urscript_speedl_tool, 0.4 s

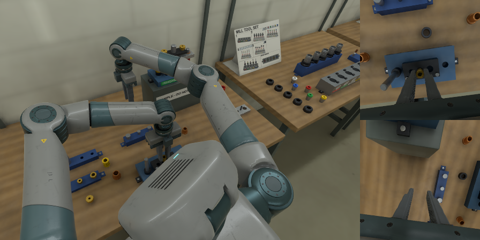R -205 684 777, 0 100 0, 52 0 -85, 36. L -32 771 523, 0 100 0, 86 0 51, 22. Base. Camera 862, 3 72 69, 100 -5 0

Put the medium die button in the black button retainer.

speedl(in_tool([-0.003, 0.000, -0.002, 0.00, 0.00, 0.00]), a=5) # right
rq_move(183) # right
speedl(in_tool([-0.002, -0.003, 0.001, 0.00, 0.00, 0.00]), a=5) # left
rq_move(255) # left
set_base([0.000, 0.000, 0.000])
